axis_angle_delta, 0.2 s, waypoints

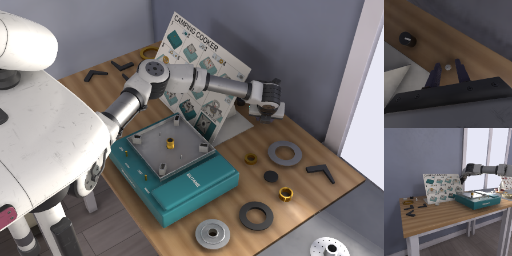R 947 -51 22, 42 29 -86, 55 -83 -1, 34. Base. Camera -52 -668 1089, 51 50 -70, 69 -72 -1

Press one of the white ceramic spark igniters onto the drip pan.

position: 0.0 0.0 0.0; gripper: 0.0
base: 0.0 0.0 0.0
